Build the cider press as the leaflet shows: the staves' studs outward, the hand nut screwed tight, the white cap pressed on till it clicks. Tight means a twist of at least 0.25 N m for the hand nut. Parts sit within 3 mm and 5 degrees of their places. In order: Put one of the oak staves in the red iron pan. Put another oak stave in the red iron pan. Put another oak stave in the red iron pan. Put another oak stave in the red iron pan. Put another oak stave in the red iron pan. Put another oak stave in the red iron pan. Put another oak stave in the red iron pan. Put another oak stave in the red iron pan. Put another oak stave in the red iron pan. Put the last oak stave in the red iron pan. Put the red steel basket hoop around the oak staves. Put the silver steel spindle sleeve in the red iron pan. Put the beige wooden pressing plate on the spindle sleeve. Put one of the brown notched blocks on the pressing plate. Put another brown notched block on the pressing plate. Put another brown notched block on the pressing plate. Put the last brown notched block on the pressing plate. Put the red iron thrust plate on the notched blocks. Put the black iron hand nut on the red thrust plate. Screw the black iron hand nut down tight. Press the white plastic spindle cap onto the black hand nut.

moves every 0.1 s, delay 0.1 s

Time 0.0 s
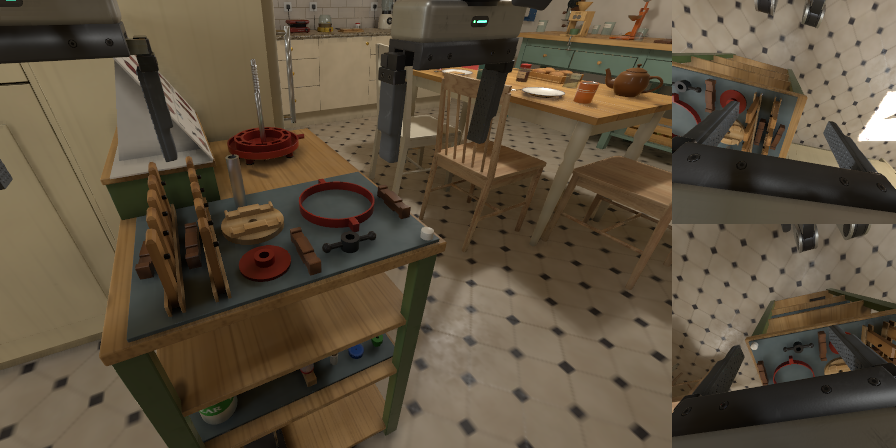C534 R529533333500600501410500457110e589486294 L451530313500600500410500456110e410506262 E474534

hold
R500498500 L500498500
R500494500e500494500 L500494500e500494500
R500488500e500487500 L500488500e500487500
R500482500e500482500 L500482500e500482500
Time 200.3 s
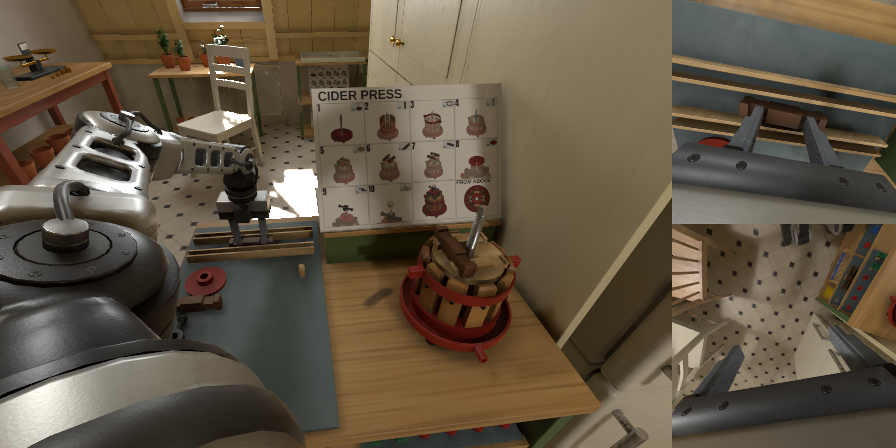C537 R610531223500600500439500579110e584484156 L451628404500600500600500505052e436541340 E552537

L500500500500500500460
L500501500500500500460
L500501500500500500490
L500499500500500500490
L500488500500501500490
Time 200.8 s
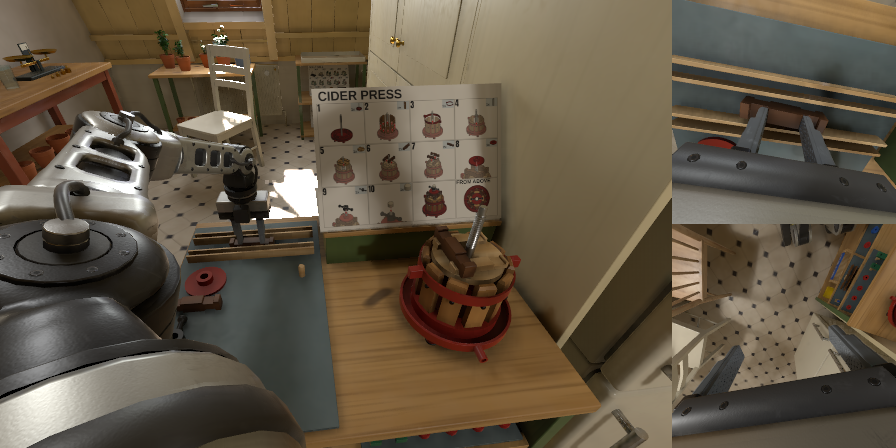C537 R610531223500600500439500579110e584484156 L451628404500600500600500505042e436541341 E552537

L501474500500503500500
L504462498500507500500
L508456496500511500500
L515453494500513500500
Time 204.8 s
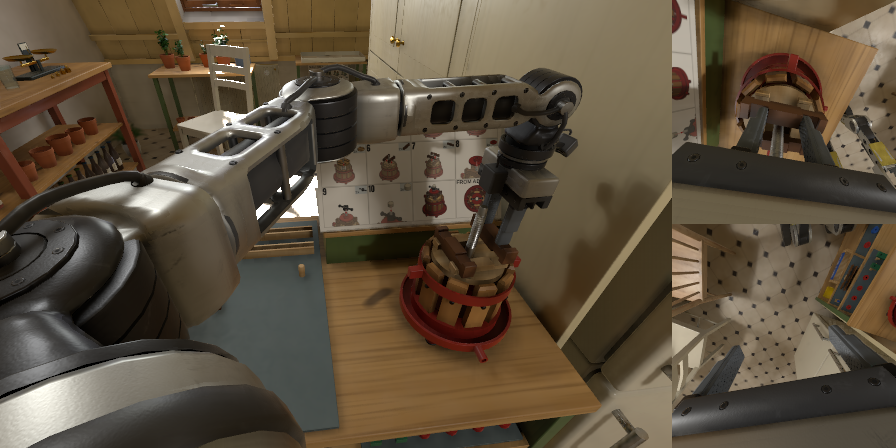C537 R610531223500600500439500579110e584484156 L568584356500600500514500401042e497532343 E552537

L498504502500497499500
L499504501500497499500
L500504501
L500504500
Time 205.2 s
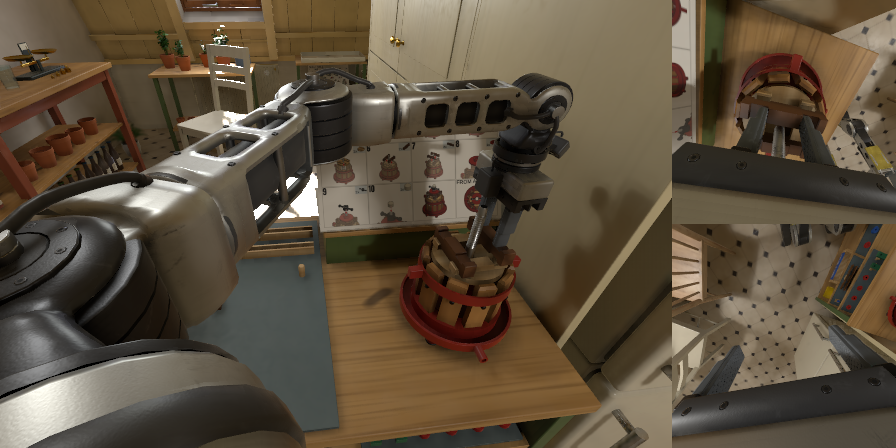C537 R610531223500600500439500579110e584484156 L568586357502600500518499402042e496533343 E552537

L500504500
L500504500
L500504500
L500504500
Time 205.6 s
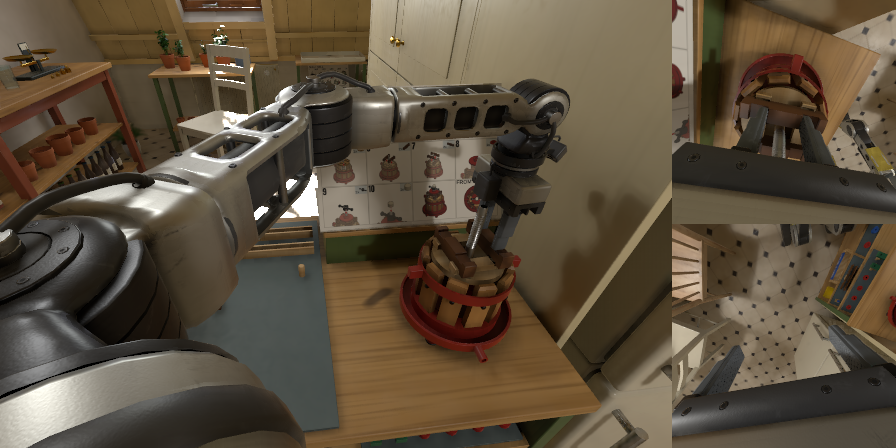C537 R610531223500600500439500579110e584484156 L568588357502600500518499402042e496533343 E552537

L500505500
L500505500
hold
hold
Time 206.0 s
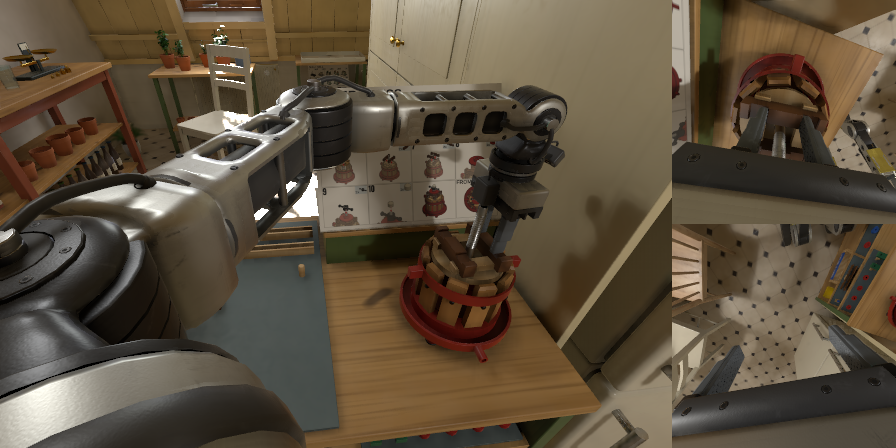C537 R610531223500600500439500579110e584484156 L568590357502600500518499402042e496534343 E552537

L500501499500501500500
L500501499500503500500
L500501499500504500500
L500501499500504500500
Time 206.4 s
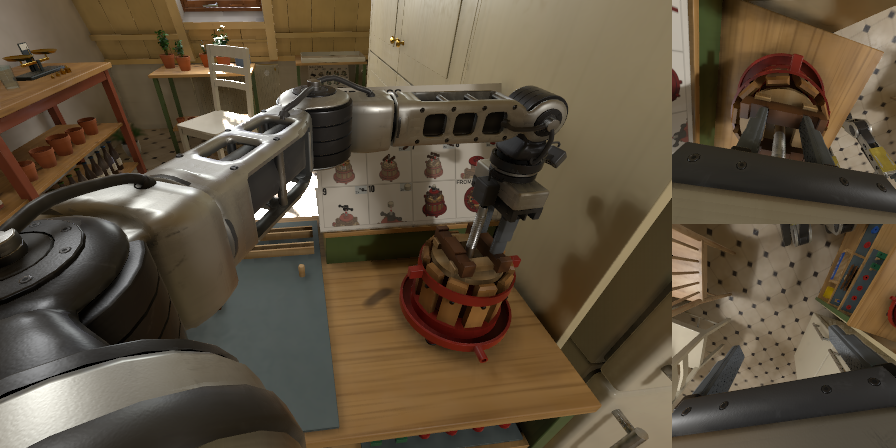C537 R610531223500600500439500579110e584484156 L568590357502600500515500401042e496534343 E552537

hold
hold
L500501500499500500514
L500501500499500500506
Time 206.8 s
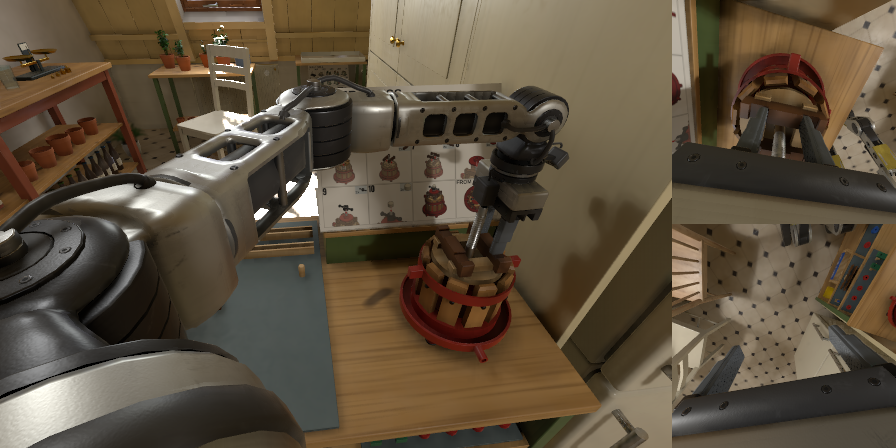C537 R610531223500600500439500579110e584484156 L568590356501600500512500401042e496534343 E552537

L501500500500500500500
hold
L500498499
L499487500
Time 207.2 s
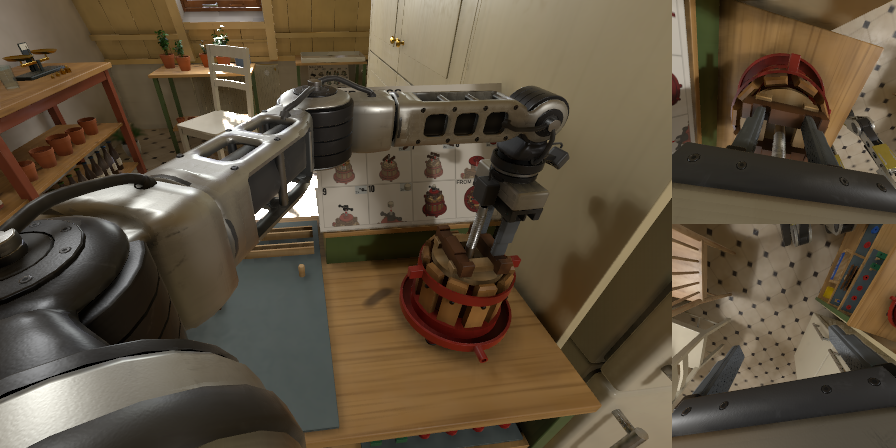C537 R610531223500600500439500579110e584484156 L568590356501600500512500401048e496534343 E552537

L496476500
L481480500
L465491500500500500486
L454502501
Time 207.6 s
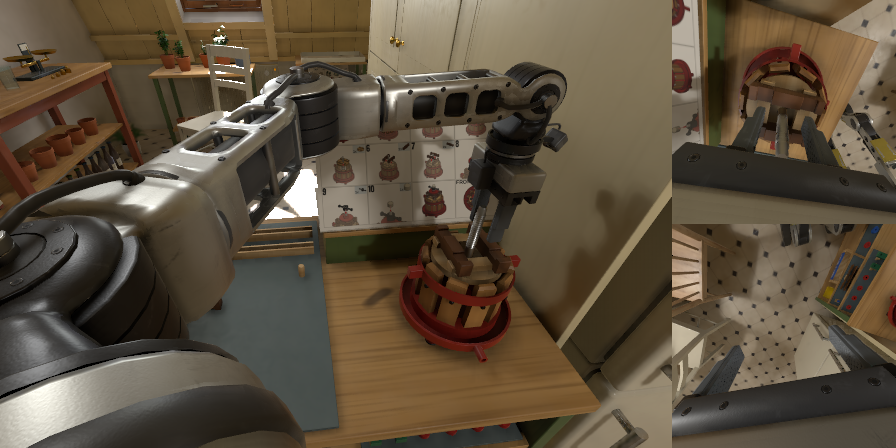C537 R610531223500600500439500579110e583484156 L562582356501600500512500401048e492531345 E552537

L450510500
L449515499
L449515500499501501500
L449515500
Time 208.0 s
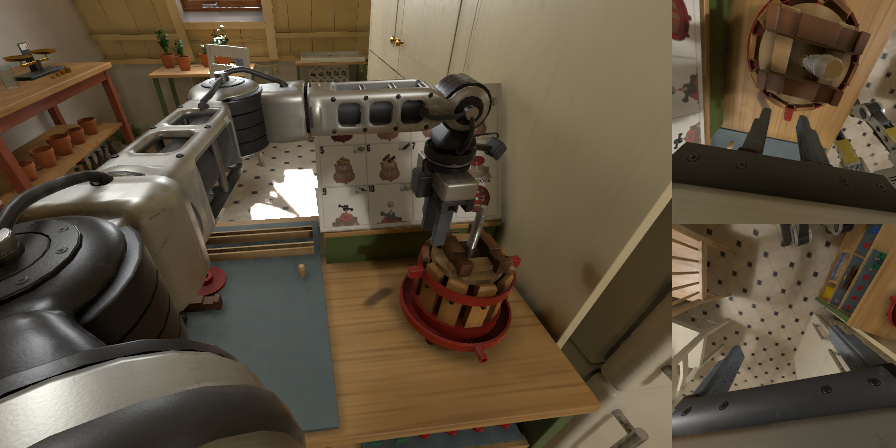C537 R610531223500600500439500579110e584484156 L540587356502600500512500401034e470533349 E552537

L449515500
L449515500
L449515500
L449514500
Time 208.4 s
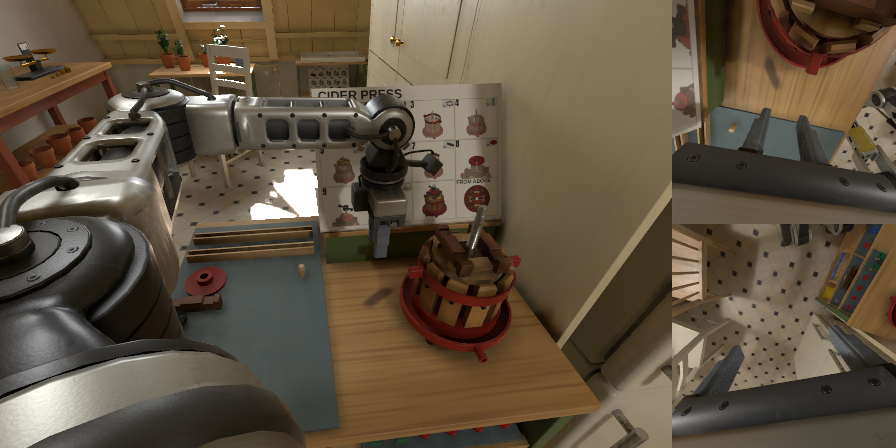C537 R610531223500600500439500579110e584484156 L517593357501600500511500401034e448535346 E552537

L449514499500501501500
L449515500
L449515500
L450515500
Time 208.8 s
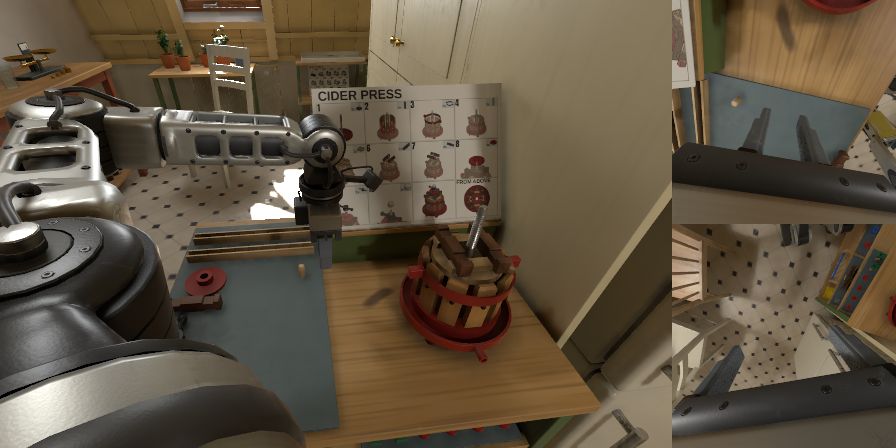C537 R610531223500600500439500579110e584484156 L494600357501600500511500401034e428535336 E552537

L450514500e466497471
L449514500e469498469
L449514500500501500500
L450515500
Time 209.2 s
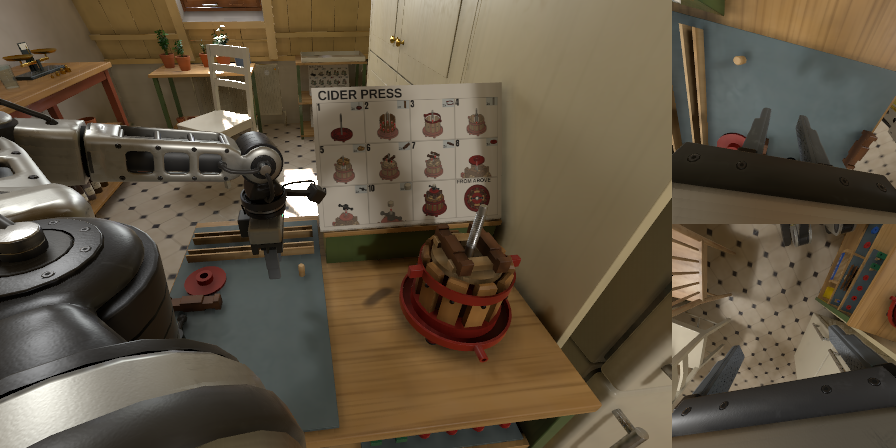C537 R610531223500600500439500579110e584484156 L472606357501600500510500401034e413533323 E552537

L450515500
L450514500e484496473
L453513500500500501500e487498476
L459514500e491498482
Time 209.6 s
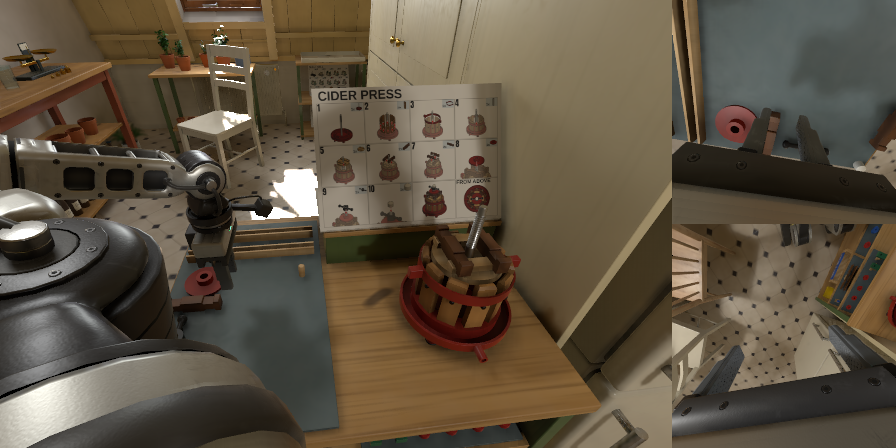C537 R610531223500600500439500579110e584484156 L449613357501600500510500400034e404530310 E552537

L465515500e494499487
L476516500
L486517500
L494511500
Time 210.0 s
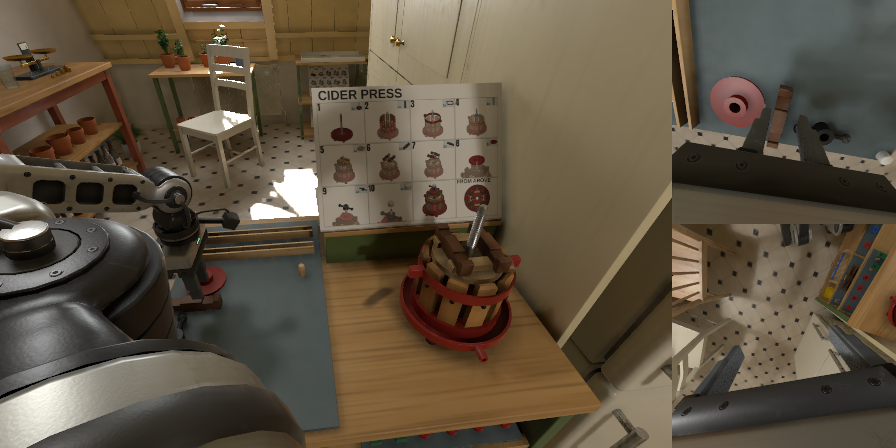C537 R610531223500600500439500579110e584484156 L436620357500600500510500400034e401530304 E552537

hold
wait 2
L500500500
L500501500
L500507501500501500500
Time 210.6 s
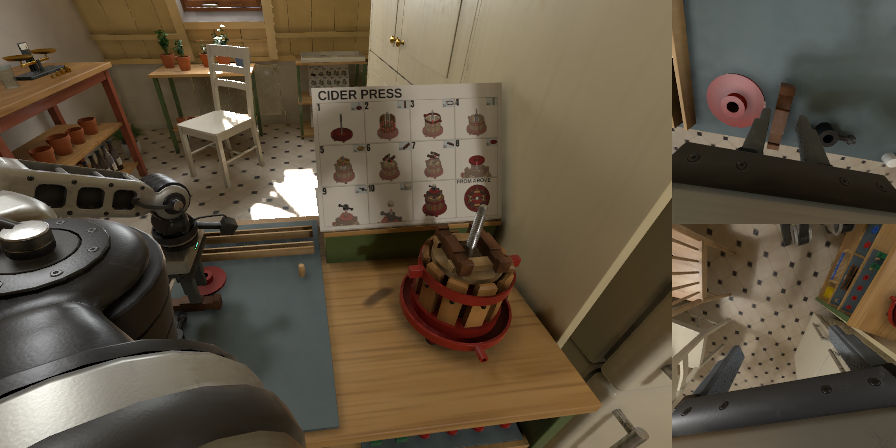C537 R610531223500600500439500579110e584484156 L435621357500600500510500400034e401530305 E552537

L501514501
L501516501
L500514501
L500511500
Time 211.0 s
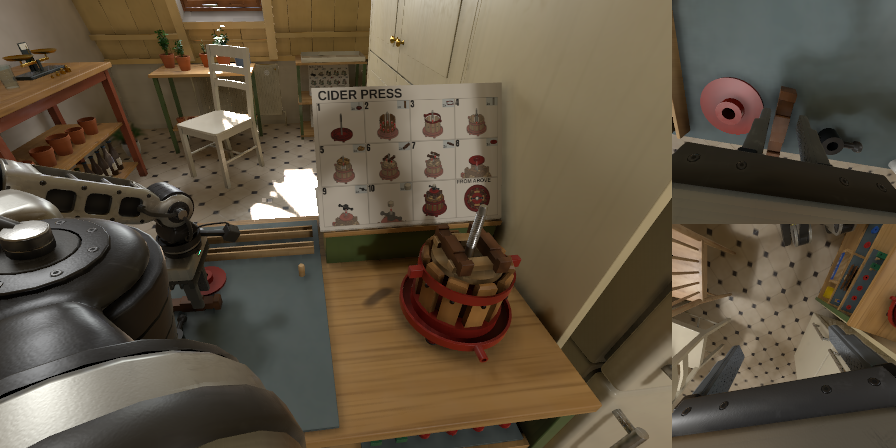C537 R610531223500600500439500579110e584484156 L435626357500600500509500400034e403531308 E552537

L500508500
L500504500
L500501500
hold
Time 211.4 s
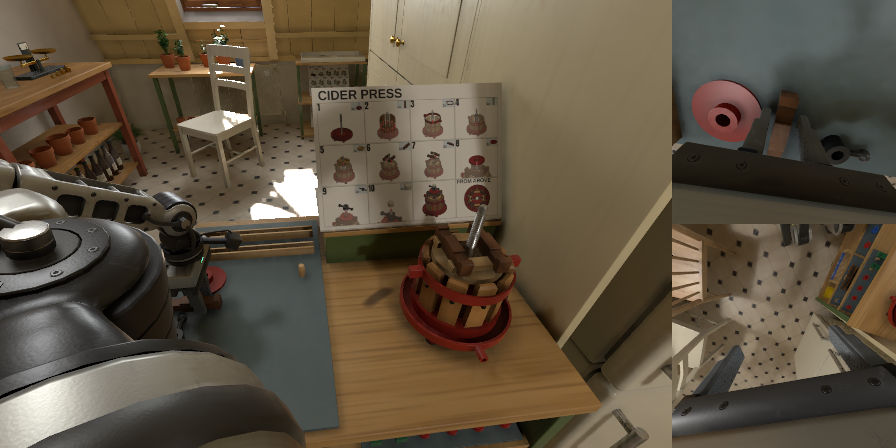C537 R610531223500600500439500579110e584484156 L436630357500600500509500400034e404531310 E552537

L500500500500500500466
hold
hold
hold
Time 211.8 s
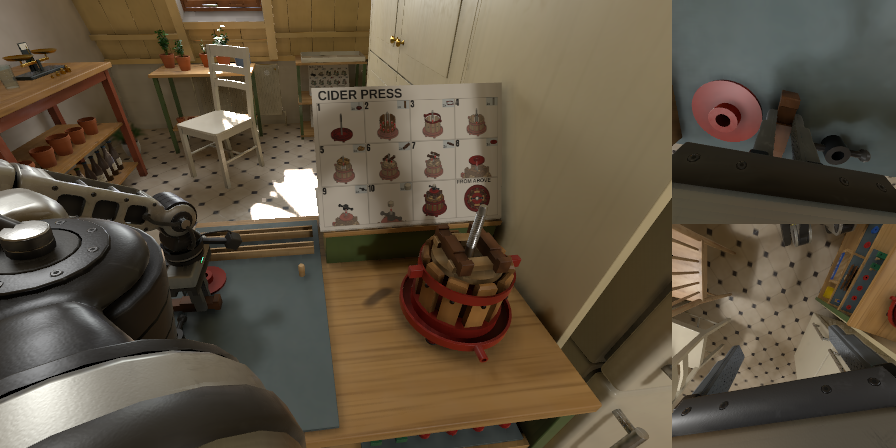C537 R610531223500600500439500579110e584484156 L435630357500600500509500400019e404531310 E552537

L501493500
L504481500e496499492
L513475500e496500492
L528476501
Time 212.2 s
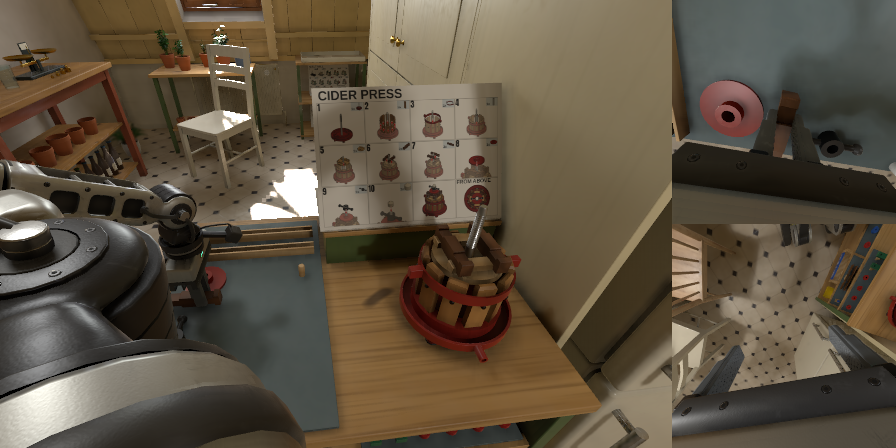C537 R610531223501600500439500579110e584484156 L437625357500600500509500400019e403531308 E552537

L540480503
L546483504
L549484506
L549484508
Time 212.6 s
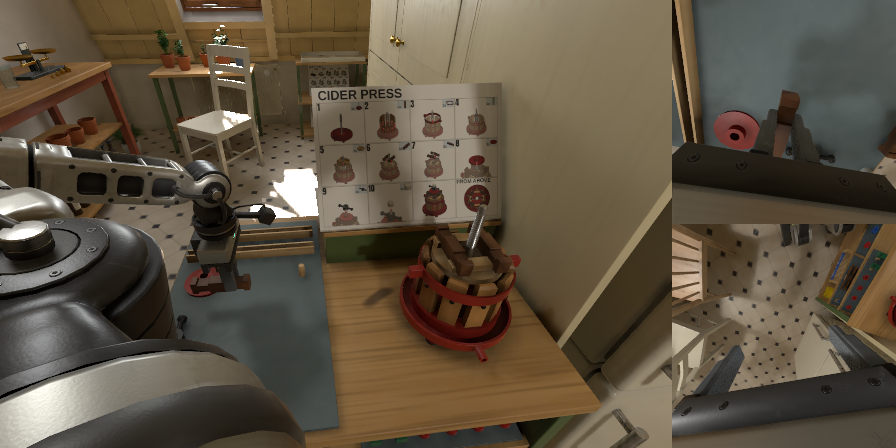C537 R610531223500600500439500579110e584484156 L455616359500600500509500400019e406531313 E552537

L548483510500499500500
L548482511
L548482512
L547482514
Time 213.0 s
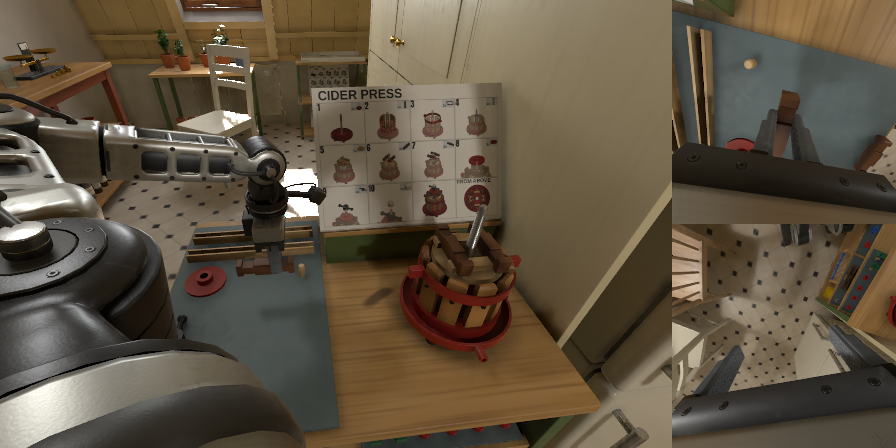C537 R610531223501600500439500579110e584484156 L477608363500600500510500400019e416533326 E552537

L546483515500499500500
L547483515
L547484517e539499524
L546486519e542497522
